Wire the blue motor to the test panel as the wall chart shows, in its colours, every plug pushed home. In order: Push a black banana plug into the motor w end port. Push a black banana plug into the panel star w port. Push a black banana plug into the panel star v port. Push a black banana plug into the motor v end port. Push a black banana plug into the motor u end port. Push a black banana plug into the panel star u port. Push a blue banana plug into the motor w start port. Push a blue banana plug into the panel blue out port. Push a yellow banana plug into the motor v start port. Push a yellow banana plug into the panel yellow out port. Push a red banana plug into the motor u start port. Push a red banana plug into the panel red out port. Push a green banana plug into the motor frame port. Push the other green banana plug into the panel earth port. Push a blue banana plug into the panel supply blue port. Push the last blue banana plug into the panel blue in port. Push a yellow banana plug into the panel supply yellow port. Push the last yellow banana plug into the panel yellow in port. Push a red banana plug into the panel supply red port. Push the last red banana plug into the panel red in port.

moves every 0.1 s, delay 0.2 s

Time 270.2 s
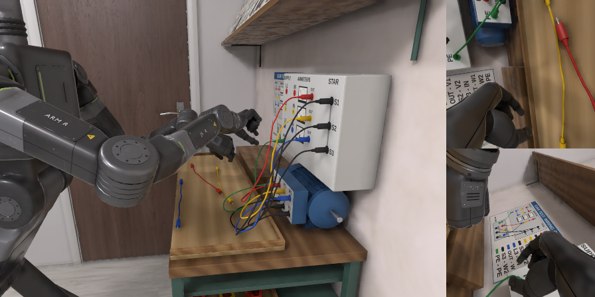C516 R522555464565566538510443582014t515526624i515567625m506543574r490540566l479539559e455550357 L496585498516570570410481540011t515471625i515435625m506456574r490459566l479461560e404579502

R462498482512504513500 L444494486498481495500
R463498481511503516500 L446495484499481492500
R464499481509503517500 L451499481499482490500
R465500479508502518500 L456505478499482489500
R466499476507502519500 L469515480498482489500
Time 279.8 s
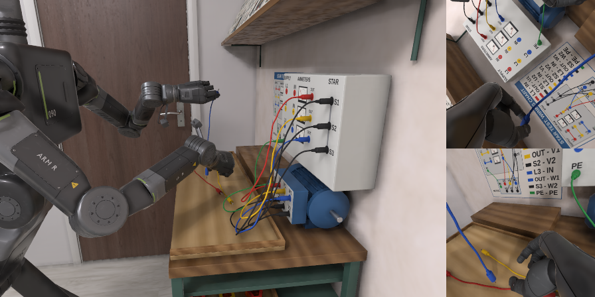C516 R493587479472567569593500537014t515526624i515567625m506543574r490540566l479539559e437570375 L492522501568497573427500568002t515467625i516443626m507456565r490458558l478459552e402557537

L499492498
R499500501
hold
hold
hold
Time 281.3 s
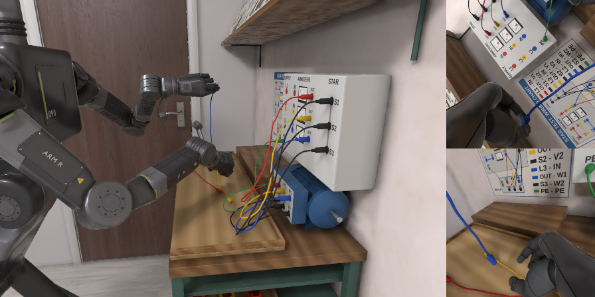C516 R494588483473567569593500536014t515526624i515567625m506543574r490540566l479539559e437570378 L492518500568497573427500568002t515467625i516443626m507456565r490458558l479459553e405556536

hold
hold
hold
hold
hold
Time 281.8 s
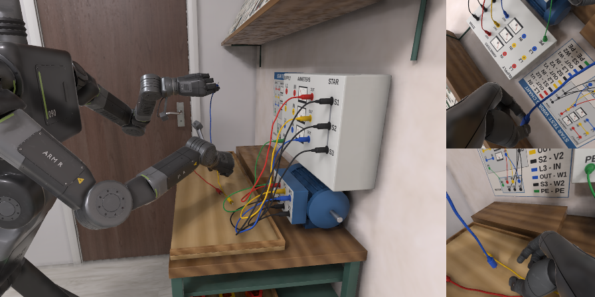C516 R494588483473567569593500536014t515526624i515567625m506543574r490540566l479539559e437570378 L492518500568497573427500568002t515467625i516443626m507456565r490458558l479459553e405556536

hold
hold
hold
hold
hold
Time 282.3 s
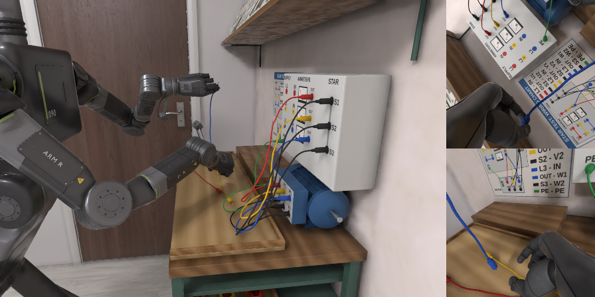C516 R494588483473567569593500536014t515526624i515567625m506543574r490540566l479539559e437570378 L492518500568497573427500568002t515467625i516443626m507456565r490458558l479459553e405556536

hold
hold
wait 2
Lt500493498m500500501
hold
hold
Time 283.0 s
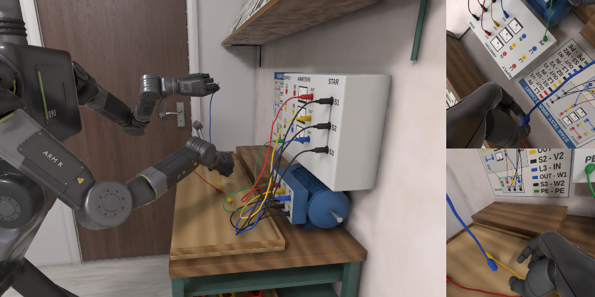C516 R494588483473567569593500536014t515526624i515567625m506543574r490540566l479539559e437570378 L492518500568497573427500568002t515467625i516444626m507456565r490458558l479459553e405556536

hold
hold
hold
hold
R494499508501500499500t500501500i500499500
R489500517502500498500e499500507
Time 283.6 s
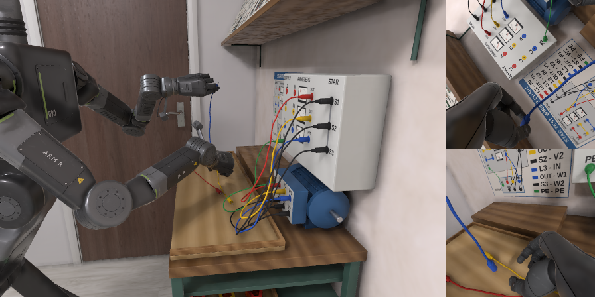C516 R494588483473567569593500536014t515526624i515567625m506543574r490540566l479539559e437570378 L492518500568497573427500568002t514467625i516444626m507456566r490458558l479459553e405556536

R485500525503500498500e502497509
R487499525502500498500e505494509
R490499519e504494509
R494499512501500499500e504495506
hold
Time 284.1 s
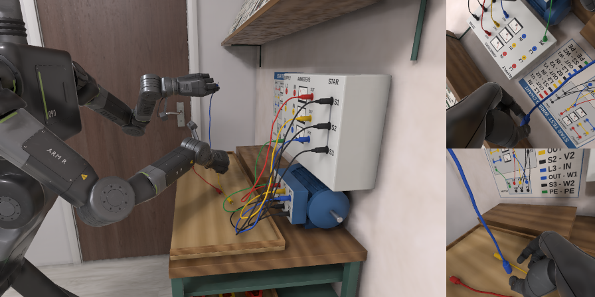C516 R488589492474566571593496537013t515527624i516566625m506543574r490540566l479539559e438569382 L492518500568497573427500568002t514467625i516444626m507456566r490458558l479459553e405556536

hold
R499499499
Rt500505500i500495500
hold
Rt500505500i500495500
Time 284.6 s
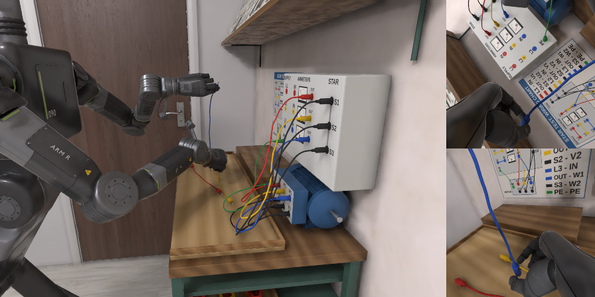C516 R488589495475565572593496536011t515528624i516565626m506543574r490540566l479539559e438568383 L492518500568497573427500568002t514467625i516444626m507456566r490458558l479459553e405556536

Rt499504500i500494500
Rt499504500i500495500
Rt500504500i501494500
Rt501503499i501496499
Rt501507498i501492497m500500498r500500498l500500499
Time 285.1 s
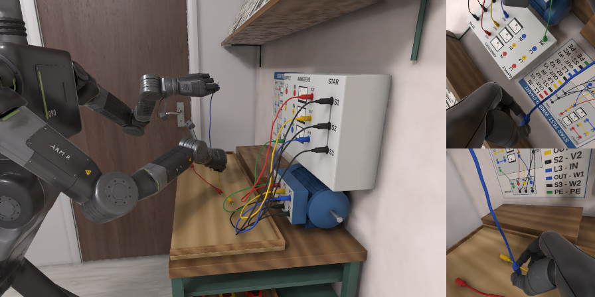C516 R488589495475565572593496536002t515534625i516559626m506543574r490540566l479539559e438568383 L492518500568497573427500568002t514467625i516444626m507456566r490458558l479459553e405556536

Rt501510496i501490495m500500497r500500497l501500497
Ri502491496m500500497r500500497
R499495499t501512497i502490497m500500497r500500497l501501497
R499488499t501511497m500500497r500500497e509493496
R499482499m500500497r500500497l500500498e513489494
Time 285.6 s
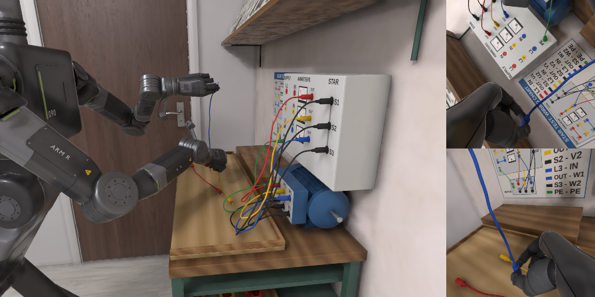C516 R488588495475565571593496536001t515534624i516557625m506543570r490540563l479539556e438568383 L492518500568497573427500568002t514467625i516444626m507456566r490458558l479459553e405556536

R499480498i501489496m500500497r500500497l500500498
R499484499
R500490499m500500497r500501497l500501498
hold
hold
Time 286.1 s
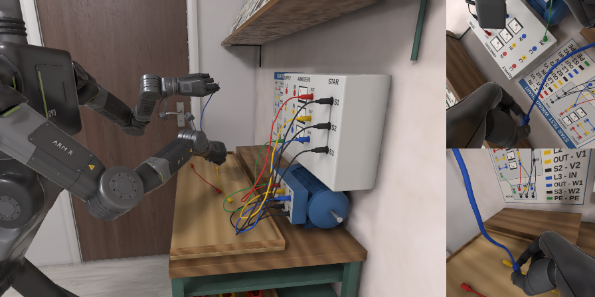C516 R488581495475565571593496536001t515534624i516557625m506544566r490540558l479540553e442565381 L492518500568497573427500568002t514467625i516444626m507456566r490458558l479459553e405555536

Ri502490497m500501498r499501499l500501499
hold
R498497496499500497500t502512496i502488496m500501498r499501499l500501499
R498495493497501493500r500502499
R497492488495501488500
R496490484493502484500
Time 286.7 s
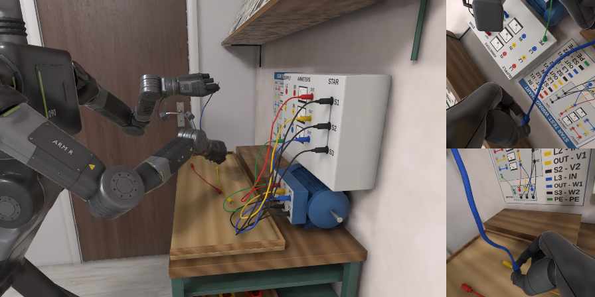C516 R488581494477567571593494536001t515535624i516557626m507545563r490542556l478542551e442565380 L492518500568497573427500568002t514467625i516444626m507456566r490458558l479459553e405555536

R496487481493501482500
R497486480493500481500
R498484477493499480500 L498500496499502501500t500494498m500500501r500500501l500501501
R497483474493499480500 L497502494498504503500
R497481473494499480500e503499475 L496504490497506506500
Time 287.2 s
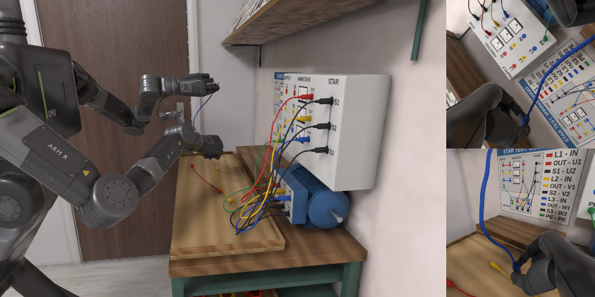C516 R487576485499578563588471537002t516535624i516557626m507545563r490543556l478542551e441567372 L492518500568497573427500568002t514467625i516444626m507456566r490458558l479459553e405555536

R498479472495499480500 L495505486496508509500t501493499
R500478472495499480500 L495507482495509510500
R501478473495500480500 L496509480495509511500e505493502
R502478474496500480500 L498512477495510511500e506495500
R502477474497501480500 L499513476495510511500
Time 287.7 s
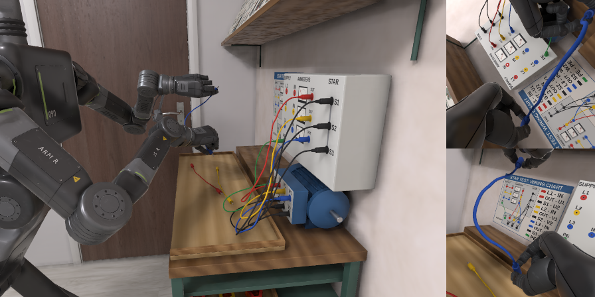C516 R488566472526579555573446542002t516535624i516557626m507545563r490543556l478542551e442567360 L491522494576511564436496577002t514468625i516444626m507456567r490458559l478460554e407553537

R503477475497503480500 L501516475495510511500
R505477476497504479500 L504515475495509511500
R507478476497505480500 L507515477495509512500
R508478477498506480500 L510514478495509512500
R510477479498507481500e494502491 L514513480495509511500
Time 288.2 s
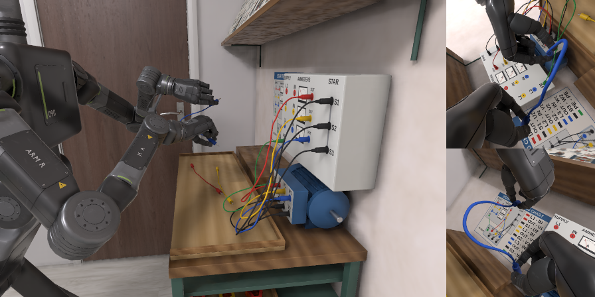C516 R492555459555567549552426543002t516535624i516557626m507545563r490543556l478542551e439567350 L492531481581531549451492587002t514468625i516444626m507456567r490458559l478460554e412553535

R512478480497508481500e496502494 L517513481495509511500
R514478482497509482500e496502497 L520512484495509511500
R516480483498510482500e496504501 L522511487495509511500
R519479484498511482500 L525509490494509511500t502492498
R520481486497511482500 L526508491494509511500t502491497i501508497m500500499r500500499
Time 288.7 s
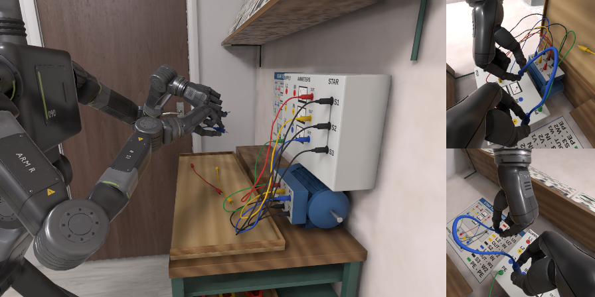C516 R499543449580547538531414541002t516535624i516557626m507545563r490543556l478542551e436568348 L501539472580551533466492594002t514468625i516444626m507456567r490458559l478460554e419551531

R523482488496512483500 L528506493493509511500t502490497i502509496m500500498l500499499
R525484490496512483500 L529505495493508511500t502489497i502511496m500500497r500499498l500499498
R527485492496512483500 L530503497492507510500t501493498i501507498m500500498
R528487494496512483500e507498516 L530502498491506509500i501506498m500500501l501500500
R529489495495513484500e511494517 L529501500489504505500r500501501
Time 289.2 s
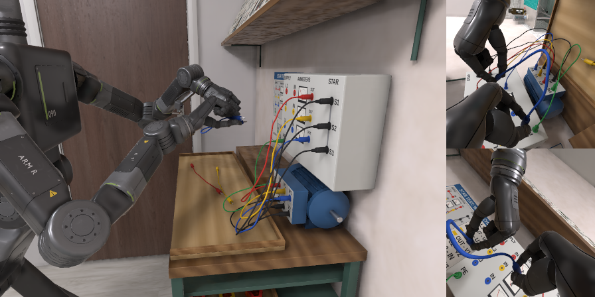C516 R511534442596522518513410542002t516535624i516557626m507545563r490543556l478542551e437570353 L515543468571568515481498598002t515467625i516444626m507456564r490457558l478459552e428546525

R531491497495513483500e513491518 L528501501487502502500l501500502
R531493498494512483500e515489519 L526501502487501500500m500500501
R529495500494511484500e517486518 L523500502488501499500
R525497500494511484500 L520500501490501499500
R521498501494510485500 L517499501493501500500
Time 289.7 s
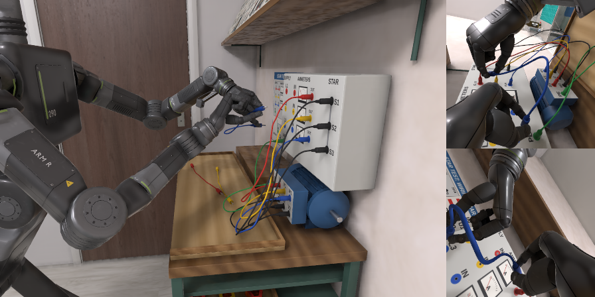C516 R528529440600494496497413549002t516535624i516557626m507545563r490543556l478542551e443565362 L530545468567574496487517598002t515467625i516444626m507456566r490458559l479459554e433545519

R518499501494507487500 L516499501496501500500
R516499501496505491500 L515498501
R513499500497503494500 L513499501
R509498500 L509499500
R504498499499501499500 L504498499
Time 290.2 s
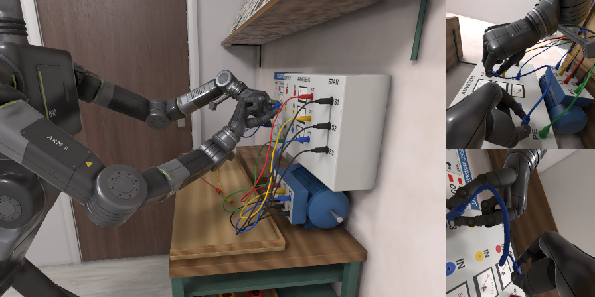C516 R538528441595472485485419557002t516535624i516557626m507545563r490543556l478542551e450558369 L539545469567573488488526596002t515467625i516444626m507456566r490458559l479459554e437543514

L500498499
hold
hold
hold
L500499499500499499500
L501499499500498499500
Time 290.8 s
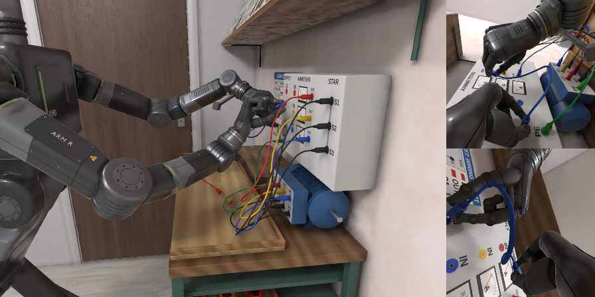C516 R540527441594470484485420559002t516535624i516557626m507545563r490543556l478542551e450557370 L541545469567573489488526596002t515467625i516444626m507456566r490458559l479459554e438542513

L502500499500497499500
L503500499500497498500
L504499499
L505499499501499499500
L506498499
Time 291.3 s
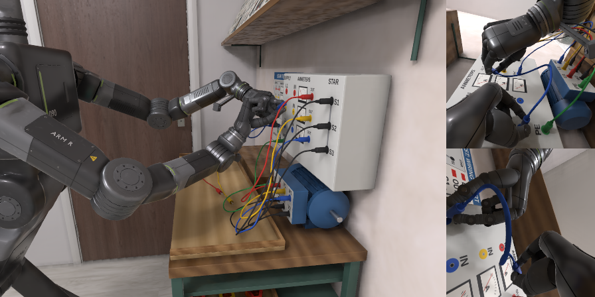C516 R540527441594470484485420559002t516535624i516557626m507545563r490543556l478542551e450557370 L542546469569572491485526595002t515467625i516444626m507456566r490458559l479459554e438543513

L505499499500499500500
L504498500
L503498500t500492498i500507498
L503498500t500491497i501508497m500500499l500500499
Lt500489497i501510497m500500498r500499499
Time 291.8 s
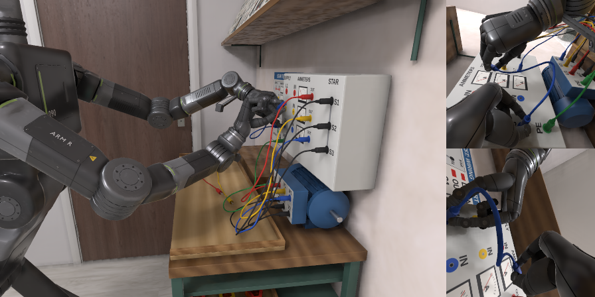C516 R540527441594470484485420559002t516535624i516557626m507545563r490543556l478542551e450557370 L545545469569572492484526595002t516467625i517444626m507456566r490458559l479459554e439541511

Li502511496r500499498l500500498
Lt501487497i502512496m500499498
Lt501487496r499499498
L500499500t500493498i501506498r499500500
L499499499t500500499i499500500m500501501r500500501l500500501
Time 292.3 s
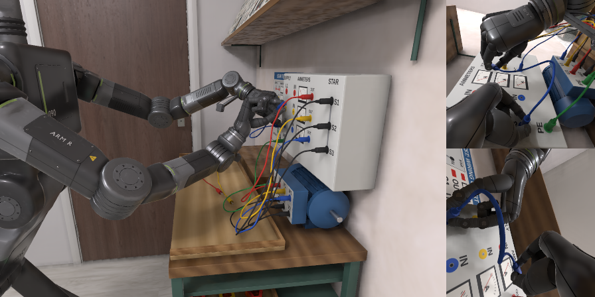C516 R540527441594470484485420559002t516535624i516557626m507545563r490543556l478542551e450557370 L545545469569572492484526595002t516467625i516444626m507455564r490457557l478459552e440541511

L497500500500501500500t500501500i500499500
L495502501500503500500t500501500i500498500
L494502501500504500500t500502500i500498500
Lt500503500i499498500
L497499500i499497499
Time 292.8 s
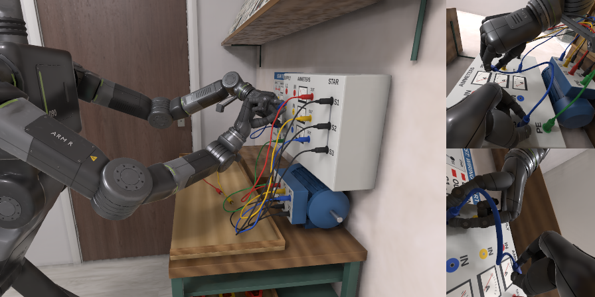C516 R540527441594470484485420559002t516535624i516557626m507545563r490543556l478542551e450557370 L544546469569572490487526596005t515469625i516441626m507456565r490457558l478459553e439542512

Lt501500500
Lt500493500i501506500m499501509r500503508l501502507
Li501504501
Lt499494500i500505500
Lt500498500
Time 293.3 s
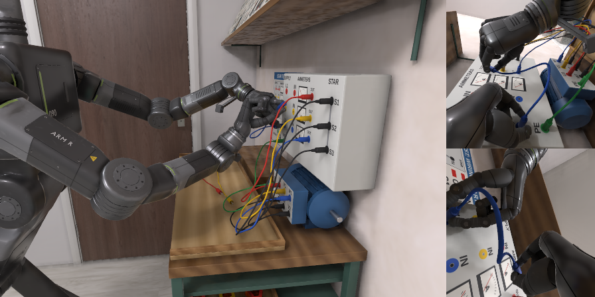C516 R540527441594470484485420559002t516535624i516557626m507545563r490543556l478542551e450557370 L543546470569572489488526596002t515467625i516441626m506457572r490460564l479461558e439542512

Lt501485494i503518493m500500499r500499499l500500499
Lt503471487i506531485m500500497r500500497l500500497
Lt505462480i509539477
Li508538477m500500497r500500497l501499497
L500498500m500500497r500500497
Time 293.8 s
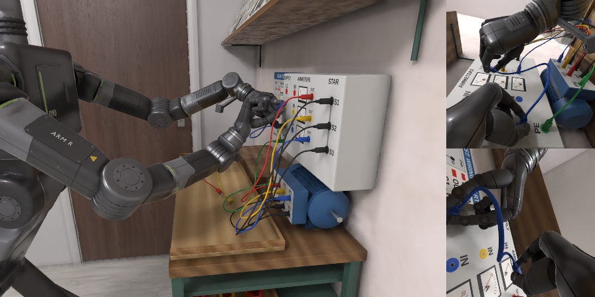C516 R540527441594470484485420559002t516535624i516557626m507545563r490543556l478542551e450557370 L544547470569572489488526596000t515464624i516444626m506457571r490460563l479461557e439542512

L504498501m500500497r500500497l501499498
L507498503m500500497r500500497l500500498
L509498505
L511498506m500500497r500499497l500500498
L512499507
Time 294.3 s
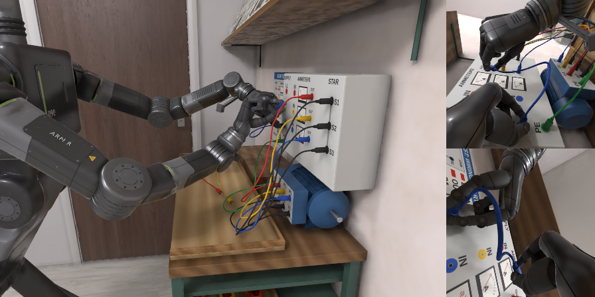C516 R539527441594470484485420558002t516535624i516557626m507545563r490543556l478542551e450557370 L544546470568572488489526596000t516463624i517443626m506456567r490460559l479460554e440540511

L511499507t504465482m500500497l500499498
L510498506
L507499503t503465481m500499498r499499499l500499499
L502500500
R502501501 L499500499
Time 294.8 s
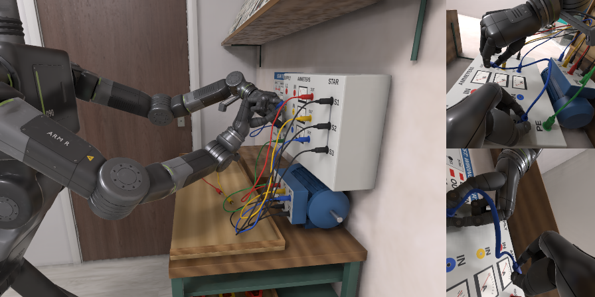C516 R539527440594470484485420558002t516535624i516557626m507545563r490543556l478542551e450557370 L546546470568572488489526596000t518463624i517443626m506456563r490459556l478459551e442539509

Lr500498499
hold
hold
R497498498499499502500 Lt503473487i505531484
R496499498498499506500 Lt501490497i501511496
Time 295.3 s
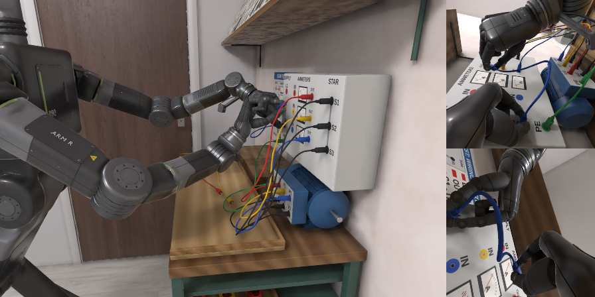C516 R540527441594470484485420559002t516535624i516557626m507545563r490543556l478542551e450557370 L545547470568572489488526596000t516463624i517443626m506455563r490457555l478459551e441540510

R493498498495499511500 L499497500t500501500i500499500r500501500
R490498498493499515500 L497496501i500499500
R487498498493499518500 L493492501t500501500i500499500
R484498499494499519500 L487488502500500500500t500502499i500499499
R482498500494500519500e492508496 L481487501t500505500i499495499m500500502r500500501l500501501
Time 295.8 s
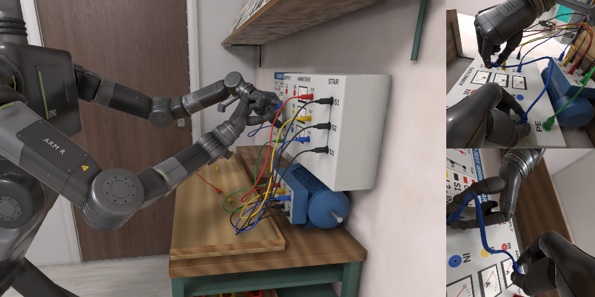C516 R537528440599489487500424565002t516535624i516557626m507545563r490543556l478542551e446563365 L545545470569572489488526596003t516466624i516440627m506455563r490458556l478459551e440541511

R482500501494500519500e501499494 L478490501500499500500t499505500r500501504l501502503
R485503503494500520500 L475494501501496499500i499496500m500501507r500502507l501502505
R487506504495500520500 L472499501502492498500m500501504r500501506l500501503
R489508504495499520500 L470503504503488497500m500502505l500500502
R491510505495498521500 L469508507503484495500i500501500m500501504r500500503l500500502
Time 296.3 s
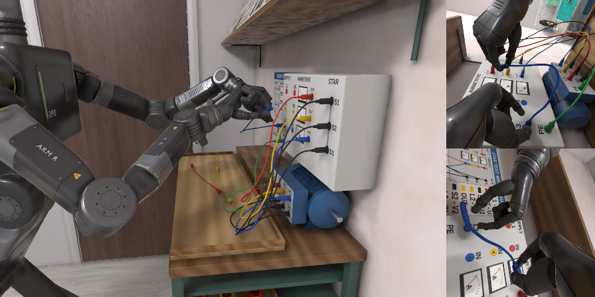C516 R529530442597520487524435572001t516535624i516557626m507545563r490543556l478542551e446563363 L534542471570571494483525595010t516471624i515435626m506456568r490460562l479461555e433546519

R493511506496496521500 L471513511504481495500
R496511507497494520500 L475518513504481495500m500500502r500500502l500500502
R500511506497492518500 L482521515504481495500m500499502
R503511505497489516500 L488524517504480495500r500500501l500500502
R506511505497486513500 L494525518505480495500
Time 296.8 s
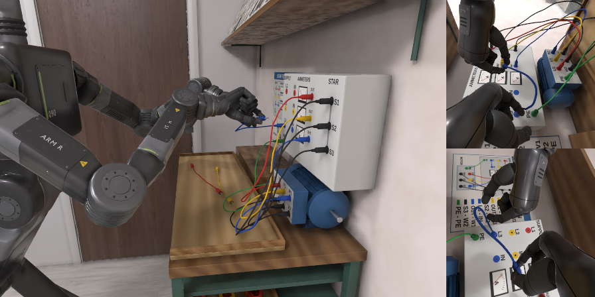C516 R526537445586550491537451579001t516535624i516557626m507545563r490543556l478542551e451556362 L521549478573565520457522588009t515471624i516435626m506458572r490460565l478461558e418557525

R507510504497484511500 L499526518505480495500m500499501l501500501
R509509503497482508500 L505526517506481495500
R511508503497480505500 L511526517507482494500m500500501
R513507503496479503500 L516524515509484492500
R514505502495480503500 L519521512511487490500t500500501
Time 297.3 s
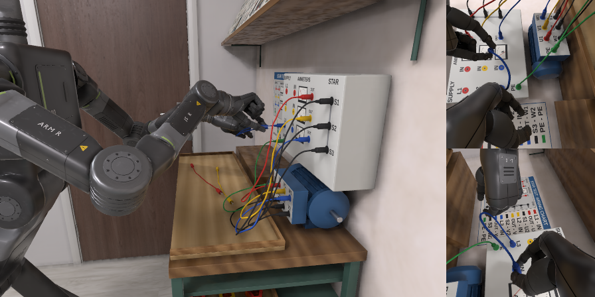C516 R530544449576564510520462590001t516535624i516557626m507545563r490543556l478542551e457545355 L522562489567556549432520571010t515471624i516436626m506456574r490460566l479461559e411569517

R514503502494481504500 L519516508512491488500
R514501501494483504500 L517512504511494487500
R513499500495486504500e511470507 L512508502508496490500
R510498501496490504500e508480511 L507503500506497493500
R510498502498494503500e505490513 L503500500
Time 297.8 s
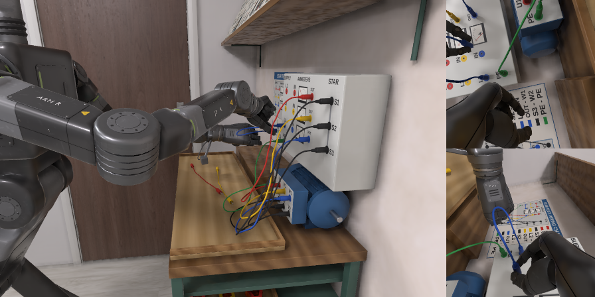C516 R537546450567570525494472596001t516535624i516557626m507545563r490543556l478542551e463528353 L530569493566534567425522563009t515471625i516436626m506457574r490460566l479461559e410575504

R510499502
R510498501
R507499501
R504499500
hold
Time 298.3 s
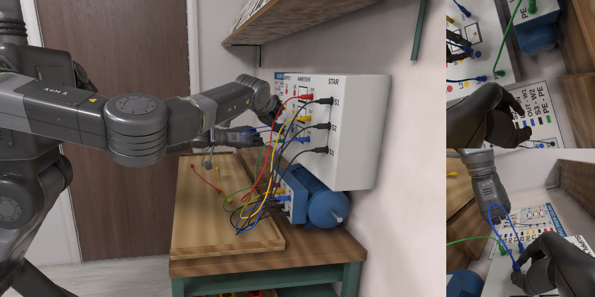C516 R543546451563572527489474596001t516535624i516557626m507545563r490543556l478542551e465525358 L531570494566530569425522563009t515471625i516436626m506457574r490460566l479461559e410576502

hold
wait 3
R498499501
L498499500
hold
hold
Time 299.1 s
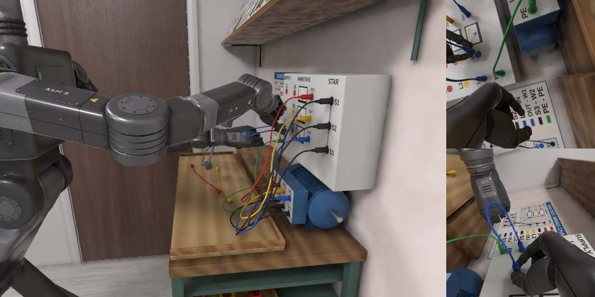C516 R543546451564572527489474596001t516535624i516557626m507545563r490543556l478542551e465525359 L531570494566530569425522563009t515471625i516436626m506457574r490460566l479461559e410576502

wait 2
R500499499500500499500
R501498500
R502498500500499498500
R503498501
R504499500500499498500
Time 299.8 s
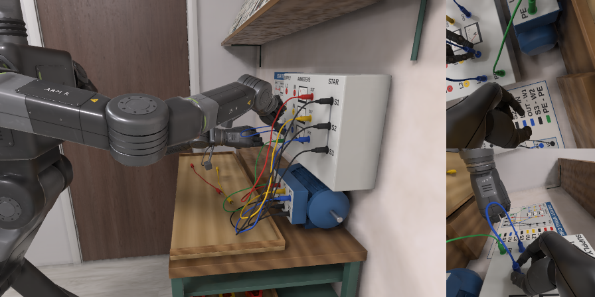C516 R544546452564572527489474596001t516535624i516557626m507545563r490543556l478542551e465525359 L531570494566530569425522563009t515471625i516436626m506457574r490460566l479461559e410576502

R505499500
R505499500
R505499500 L499498500
R504498500
R504498499 L500499500
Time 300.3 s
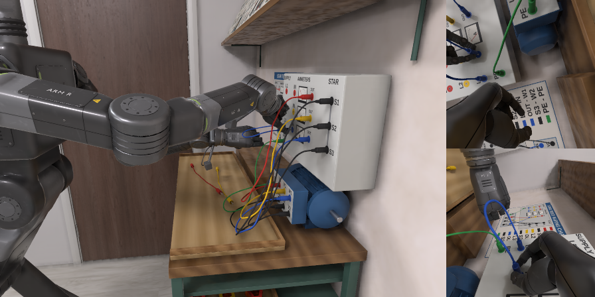C516 R546546452565570528487474596001t516535624i516557626m507545563r490543556l478542551e465526362 L531570494566530569425522563009t515471625i516436626m506457574r490460566l479461559e410576502

hold
Rt499511497
hold
hold
hold
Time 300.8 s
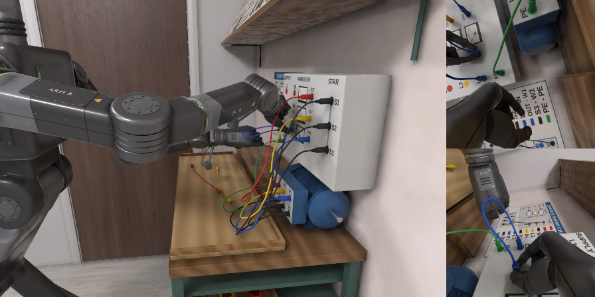C516 R547546452565570528487474596002t517534624i516557626m507545563r490543556l478542551e465526363 L531570494566530569425522563009t515471625i516436626m506457574r490460566l479461559e410576502

R500499499t500506498i501494498
R498499499t500500499i500499500
R496500498500501501500t500499500i500501500
R493501497500501502500t500499500i500502500
Rt501498500i500502500
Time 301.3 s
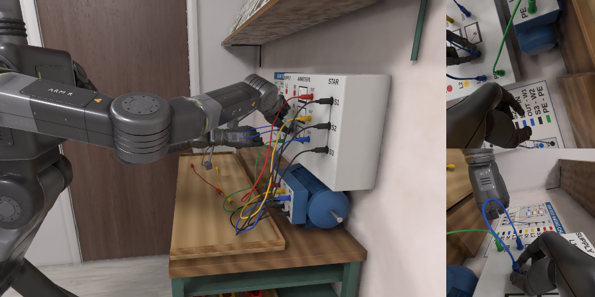C516 R547546452565571528488474596004t516533624i516558626m507545563r490543556l478542551e465526362 L531570494566530569425522563009t515471625i516436626m506457574r490460566l479461559e410576502

Rt500498500i499503500
Rt500498500i499503499
Rt498503500i500495500m500499512r500497510l501497509
Rt498505500
Rt499505500i501494500
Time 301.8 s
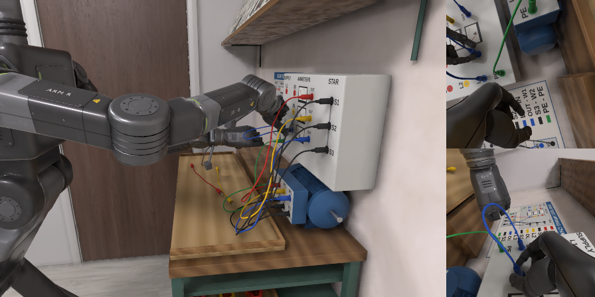C516 R546546452564572527488474596006t516531624i515561626m507544565r490542558l478541553e465526361 L531570494566530569425522563009t515471625i516436626m506457574r490460566l479461559e410576502

Rt500501500
Rt501514495i503483493m500500499r500500499l500501499
Rt503528488i506470485m500500497r500500497l500500497
Rt505538480i508462477l501500497
R502498498m500500497r500500497l501501497
